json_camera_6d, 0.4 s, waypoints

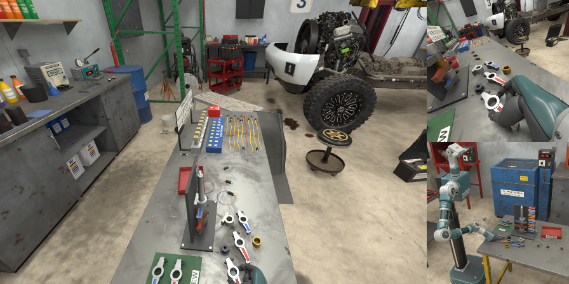R 74 430 611, -57 26 78, 66 -42 62, 19, tips 15 22 124, 15 65 125, 6 45 62, -10 43 56, -22 42 51. Base. Camera 1509, 0 -84 -54
{"arm": {"position": [0.074, 0.430, 0.611], "rotation": [-0.488, -0.871, -0.062, 0.665, -0.416, 0.621], "gripper": 0.019, "thumb": [0.015, 0.022, 0.124], "index": [0.015, 0.065, 0.125], "middle": [0.006, 0.045, 0.062], "ring": [-0.010, 0.043, 0.056], "little": [-0.022, 0.042, 0.051]}, "base": [0.000, 0.000, 0.000]}

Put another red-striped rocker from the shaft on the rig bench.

{"arm": {"position": [0.075, 0.431, 0.612], "rotation": [-0.490, -0.870, -0.059, 0.665, -0.417, 0.619], "gripper": 0.023, "thumb": [0.015, 0.018, 0.125], "index": [0.015, 0.069, 0.125], "middle": [0.006, 0.044, 0.063], "ring": [-0.010, 0.044, 0.055], "little": [-0.021, 0.041, 0.052]}, "base": [0.000, 0.000, 0.000]}
